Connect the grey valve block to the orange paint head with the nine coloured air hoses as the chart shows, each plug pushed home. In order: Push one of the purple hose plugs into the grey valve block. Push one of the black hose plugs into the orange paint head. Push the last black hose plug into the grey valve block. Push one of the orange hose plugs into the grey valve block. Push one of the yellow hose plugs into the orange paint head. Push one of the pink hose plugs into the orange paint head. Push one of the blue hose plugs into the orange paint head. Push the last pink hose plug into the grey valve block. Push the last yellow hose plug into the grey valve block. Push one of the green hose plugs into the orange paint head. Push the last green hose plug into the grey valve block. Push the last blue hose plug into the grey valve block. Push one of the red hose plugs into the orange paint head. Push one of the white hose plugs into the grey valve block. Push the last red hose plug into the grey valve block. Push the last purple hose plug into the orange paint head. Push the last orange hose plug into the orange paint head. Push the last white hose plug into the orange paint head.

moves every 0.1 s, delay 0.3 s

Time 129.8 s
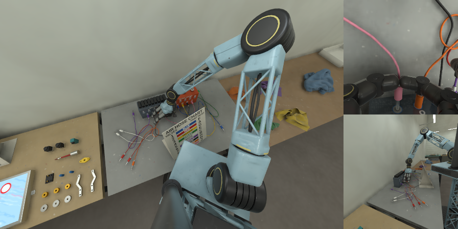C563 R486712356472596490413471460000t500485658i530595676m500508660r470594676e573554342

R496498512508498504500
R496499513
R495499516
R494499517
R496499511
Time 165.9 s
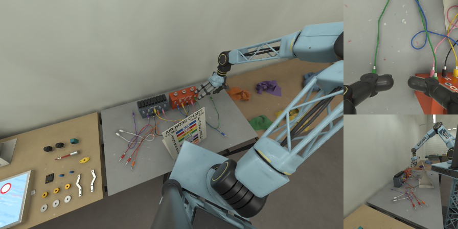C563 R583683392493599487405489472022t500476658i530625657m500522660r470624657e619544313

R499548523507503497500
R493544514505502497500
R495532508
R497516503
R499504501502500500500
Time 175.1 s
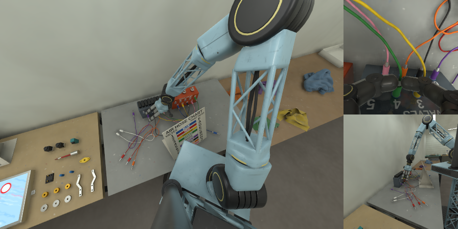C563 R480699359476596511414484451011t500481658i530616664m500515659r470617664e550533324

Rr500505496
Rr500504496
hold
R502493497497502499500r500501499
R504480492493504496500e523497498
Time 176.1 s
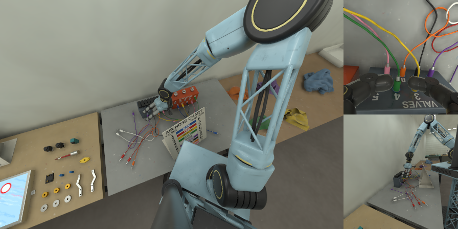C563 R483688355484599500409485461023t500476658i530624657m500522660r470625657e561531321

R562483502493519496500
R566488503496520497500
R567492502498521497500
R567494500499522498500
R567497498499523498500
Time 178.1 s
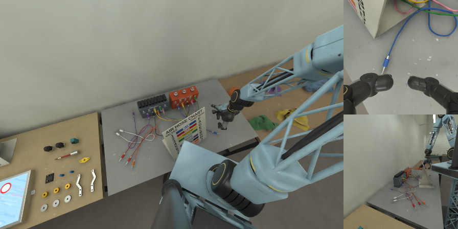C563 R584694331493600499517502599022t500476658i530624657m500522660r470625657e587516292

R499523490498514499500
R499511496
hold
hold
hold
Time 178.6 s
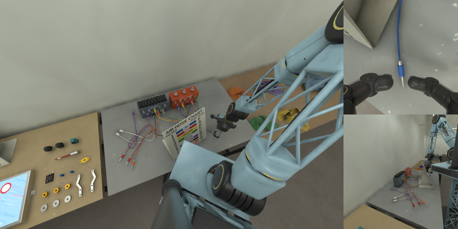C563 R584707324494600497551505586022t500476658i530624657m500522660r470625657e588524306

hold
R493514502
R487528503501499500500
R488533503
R495525501
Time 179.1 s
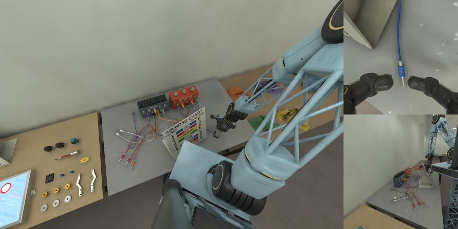C563 R584709324494600498551505586022t500476658i530624657m500522660r470625657e587525309

R500513499
hold
hold
hold
R499501501t500502500m500498500
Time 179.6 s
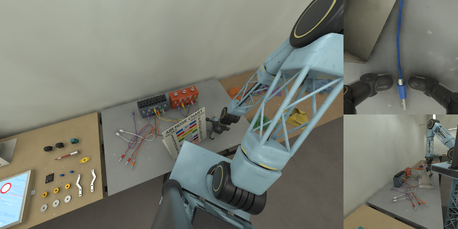C563 R581720325495600498550504586022t500476658i530624657m500522660r470625657e588535320

R499501502t500505500m500495500
hold
Rt500504500m500495500
Rt500503500m500495500
R499500500t500503500m500495500
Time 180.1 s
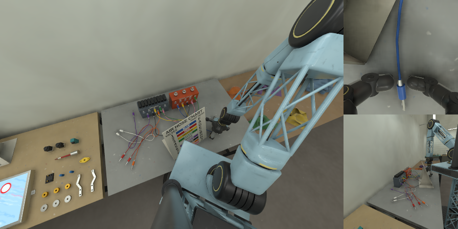C563 R580720325495600498550504586016t500479658i530624657m500518660r470625656e588535321

Rt500504500m500495500
Rt500504500m500495500
Rt500504500m500495500
Rt500504500m500496500
R500497500t500501499i500499501m500498499r500499501
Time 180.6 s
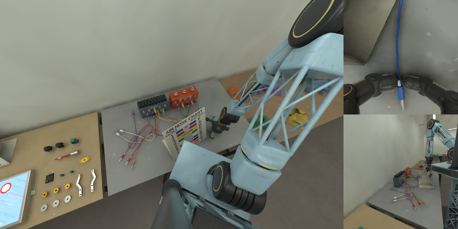C563 R580720325495600498550504586004t500484658i530624657m500511660r470625656e588535321

R501492500t500502498i500495504m500495497r500495504
R503482504499498500500i500494505r500493506
R505471511500496500500t500504498i500493506m500494497r500493506
R502459523501491500500i500493505m500493496r500492506
R498452533501486500500t500505498i500492506r500492506
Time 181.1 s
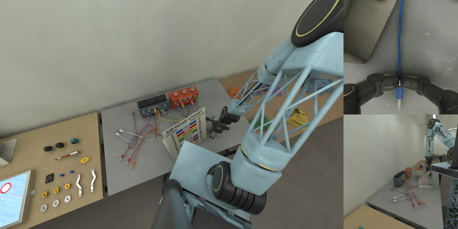C563 R581716325495600498549505587000t500485658i530621660m500509660r470621660e587531317

R490451541501482500500i500492505m500492495r500492506
R484453545501479501500t500505497i500492505m500491495r500492505
R479456546502477501500t500506497i500492505m500490495r500492505
R475458546503475502500i500492505m500490494r500494504
R467461544503471502500i500492504r500493504
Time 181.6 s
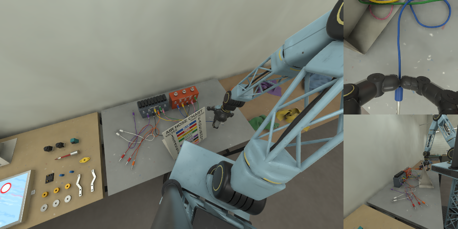C563 R578693342495600499526503597000t500486658i530609668m500509660r470610669e580517298

R461463540503468503500i500492504
R453469532502464503500i500493504r500497502
R446475522502461504500r500497501
R439484510502460504500e502503506
R436491500501460504500e501504509
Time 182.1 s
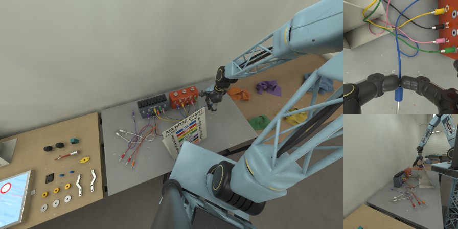C563 R560673363492600500473498596000t500486658i530598675m500509660r470601674e576514291

R436498491501461504500i500499500r500497501
R435502485500463505500
R435506479499467504500
R437508477499470504500
R438510475499472504500
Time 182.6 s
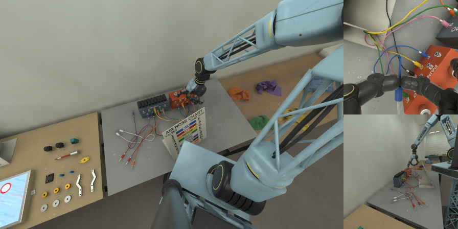C563 R528669362488599495418493556000t500486658i530595676m500509660r470596675e575516296

R439512473499474504500
R440514472499477503500
R440515472499479503500
R441516472498479503500
R442519472498480503500
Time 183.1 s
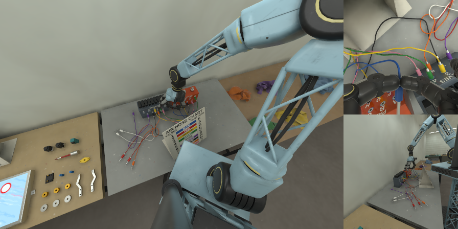C563 R496674349488598487401489511000t500486658i530595676m500509660r470596676e566522308

R443523475498482503500
R444527479498484502500
R450531486498486502500
R459533493499489502500
R473529501500493502500
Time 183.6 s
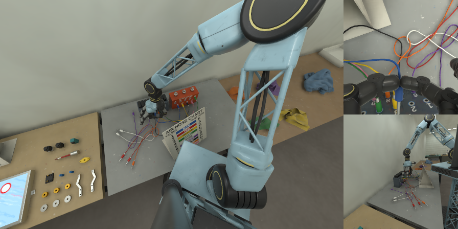C563 R466685336490597480404486478000t500486658i530595676m500509660r470596676e549534325

R485523506
R495513506
hold
hold
hold
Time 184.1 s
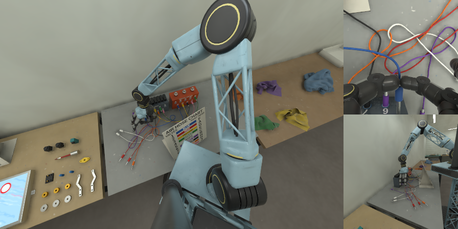C563 R453698336491597478407484467000t500486658i530595676m500509660r470596676e537547335

hold
hold
R499500506497499499500
R497499512494499498500
R497500513495500498500
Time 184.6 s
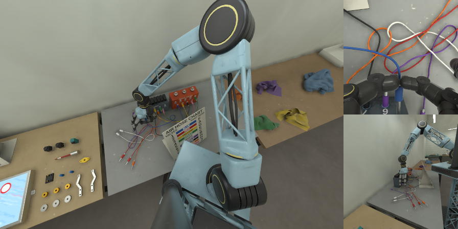C563 R453698336491597478407484467000t500486658i530595676m500509660r470596676e537546335

R497500509
R498499506501500500500
R498500506504499502500
R498501505508498504500
R499500503512497505500
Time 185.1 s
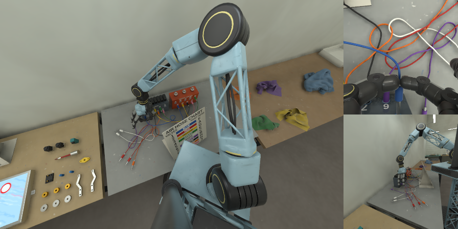C563 R452698341493596473407484467000t500486658i530595676m500509660r470596676e538552339

R499499503515497506500
R499499503516497507500
R499499504516497507500
R498499506516496507500
R497499509514497507500
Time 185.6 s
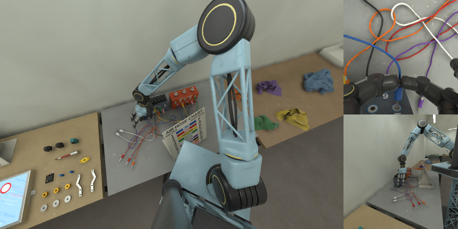C563 R451699343485599492410483460000t500486658i530595676m500509660r470596676e534542330

R496498511510498505500
R496498512506499503500
R495499515
R495499514
R497499510
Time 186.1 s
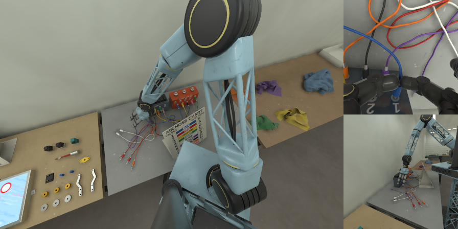C563 R449699347476597510413483453000t500485659i530595676m500509660r470596676e524534318

hold
R498499507
R499498503
R501498499
R501499498
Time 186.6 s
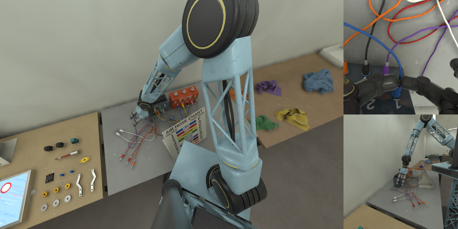C563 R449699349476596511413484453000t500485659i530595676m500509660r470596676e524535319

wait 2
Rt500506496m500492496r500499500
Rt500502499m500497499
Rt500499500m500501500r500501500
Rr500501500
Rt500499500m500501500
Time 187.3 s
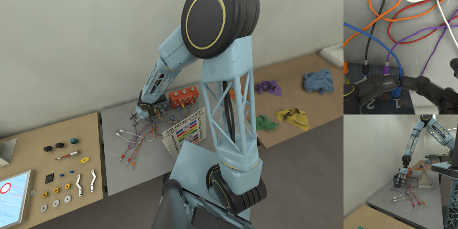C563 R449699348476596511414484452000t500485659i530595676m500509660r470595676e524534317

Rt500498500m500502500
Rt500496500m500503500
Rt500494499i500510495m500508500r500509495
Rt500492499i500519489m500510500r500517490
Rt500494499i500520488m500509500r500520488
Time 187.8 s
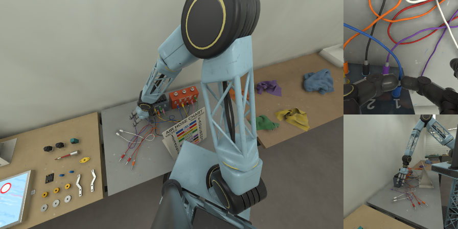C563 R449698348476596511414484452005t500483659i530595676m500511660r470596676e524534317

Rt500497499i500518488r500518488
Ri500513491r500512491
Ri500508494r500508494
Ri500504496
hold
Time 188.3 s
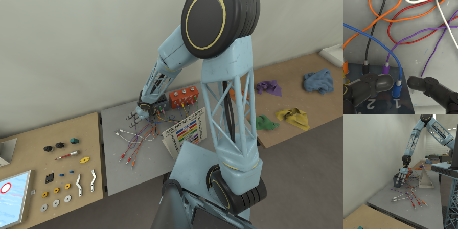C563 R449698348476596511414484452022t500476658i530620661m500521660r470620661e524534317

Ri500501499r500501499
R501498498500499500500i500503497
R505488486500495499500i500503497
R507480471499489499500i500505496
R502482458499478498500
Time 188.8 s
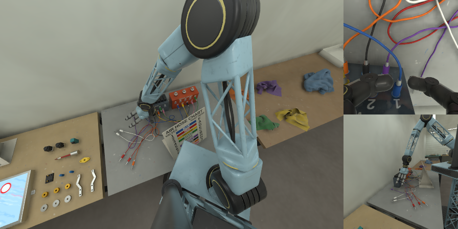C563 R449698347476596511414484452022t500476658i530621660m500522660r470624657e524533317

R494493454498467497500i500505496
R485505455498461496500i500504497
R482510458499460495500i500502498
R481512459499460495500
R481512459500460495500
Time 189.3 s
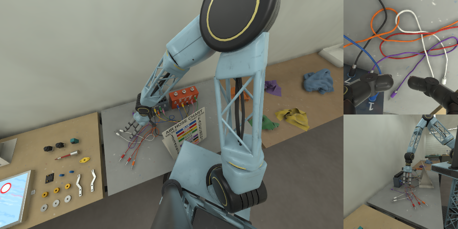C563 R448693328478597500441486421022t500476658i530624657m500522660r470625657e533533320

R482511460500461496500
R482509458501461496500
R482507457502461496500
R482507457503461497500
R483506456504461497500
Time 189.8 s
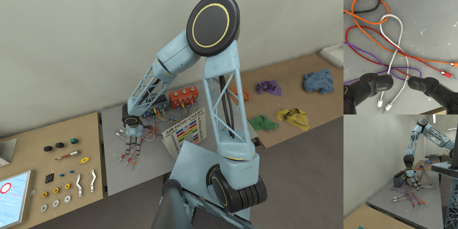C563 R439699307490599490506490401022t500476658i530623659m500522660r470625657e525547332

R484506456504461498500
R484506457504462499500
R486509461504465499500
R489511468503471499500e468517492
R492513476502479500500e475516495
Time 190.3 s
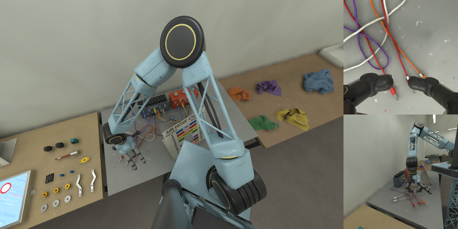C563 R430702285501600494569495428022t500476658i530623659m500522660r470625657e506557331

R496509487501489500500e485510497
hold
hold
R500500500500500501500
R500500500
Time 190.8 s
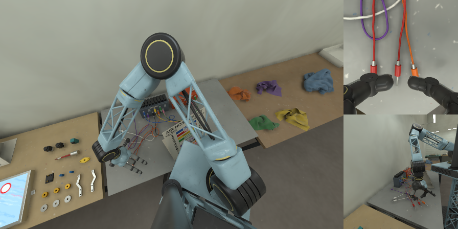C563 R427707274504600498588496454022t500476658i530623659m500522660r470625657e495563328

hold
hold
hold
R503515507500502500500
R505529513500503500500
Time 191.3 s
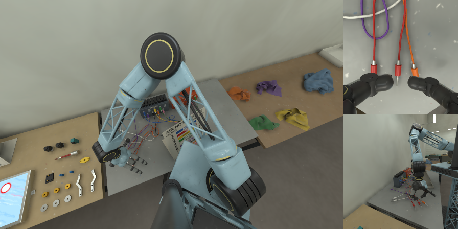C563 R427707274503600498589496454022t500476658i530623659m500522660r470625657e495562328

R504532512500503500500
R501524505
R501513500
hold
hold
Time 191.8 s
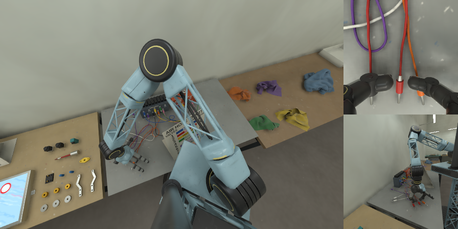C563 R428718278503600498587496451022t500476658i530623659m500522660r470625657e492568330

hold
hold
hold
hold
hold
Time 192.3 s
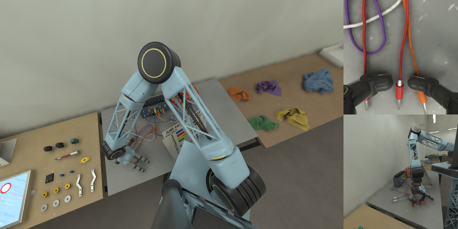C563 R428719278503600498587496451022t500476658i530623659m500521660r470625657e492569330

Rm500501501
Rt500502500i500502498m500498500
R501500499t500505500m500495500
hold
Rt500504500m500495500
Rt500503500m500496500
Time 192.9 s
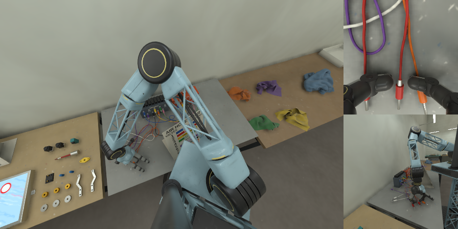C563 R428719278503600498587496451020t500477658i530622659m500520660r470625657e492569330

Rt500503500m500496500
Rt500504500m500496500
Rt500504500m500496501
Rt500504500m500496501
Rt500504500m500495500
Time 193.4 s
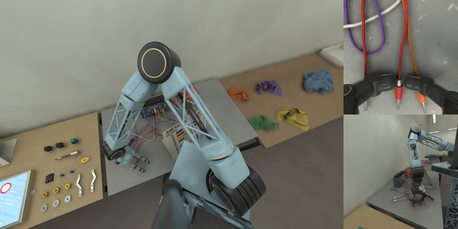C563 R428719278503600498587496451008t500482658i530622660m500513660r470625657e492569330

Rt500500499m500499499
R501496500t500501498i500502498m500496497r500498502
R502490499500501500500t500502498i500499501m500495497r500494505
R508478499500502500500t500503498i500497502r500493506
R516467498500506500500t500504498i500496503m500494497r500493506e523473497
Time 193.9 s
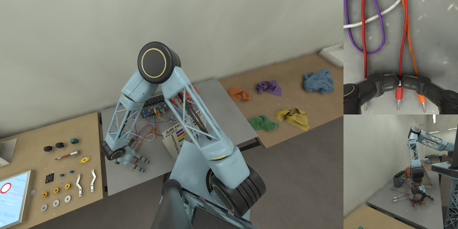C563 R428719278503600498587496451002t500485658i530622660m500510661r470625657e492569330

R528456496500513499500i500495504m500494497r500492506e533460493
R536451496500521499500t500504498i500492506m500493496r500493505e541452488
R541450498500527499500t500505498i500492506e547448482
R542452504500531498500t500505497i500493505m500492495r500494504e552450480
R538456516500533497500t500506497i500494504m500491495r500492505e555457481
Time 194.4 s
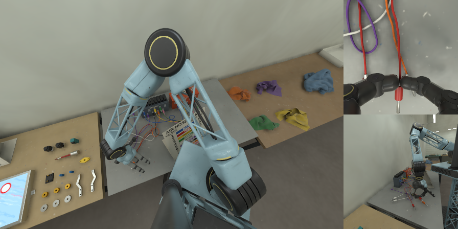C563 R436704277503600498580496440000t500485658i530617664m500509660r470614666e505552326

R532460528499533497500i500495503r500492505e555465485
R525467543499531497500i500496503r500493504e551476492
R519474555499528496500i500496502r500495503e545487499
R517483561498527496500
R520490563498527497500i500500499r500497502
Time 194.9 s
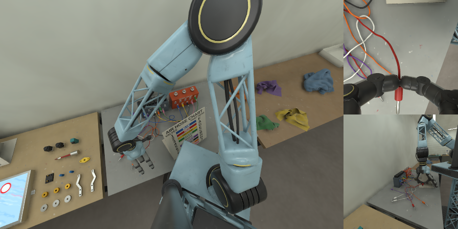C563 R455681284504600497536496407000t500486658i530606671m500509660r470604672e533530317

R528494562498528497500i500497501r500498501
R534496558499530497500i500495502r500499500
R540499554499531497500i500493503
R544501550498532498500i500494503r500499500
R548503547497532498500i500496502r500497501
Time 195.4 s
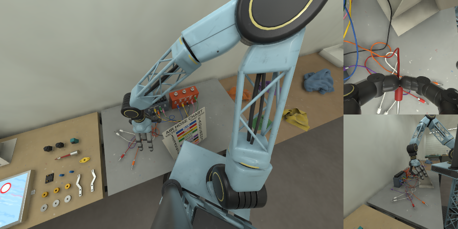C563 R467674315506599490488491401000t500486658i530602673m500509660r470599675e552528318

R550504546498532498500
R550506544498532498500r500497501
R551509542497533499500
R551515540496532500500
R549521538496530500500
